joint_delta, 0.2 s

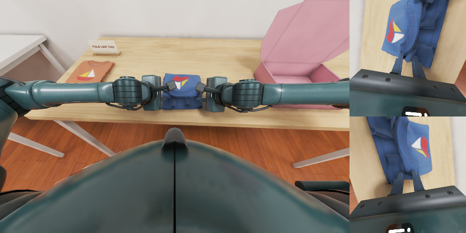R joints 87 53 -101 135 -147 59 1, 448 -104 826, 67 34 -66, 70 -1 71, 24. L joints 76 40 -88 130 -147 72 -1, 451 44 828, 66 -33 -67, -71 0 -70, 24. Torso joints 250. Base. Head 0 55. Camera 102 0 1167, 57 0 -82, 0 -100 0

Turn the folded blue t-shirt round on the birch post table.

R499506502517497510505500 L499503501517498512507500
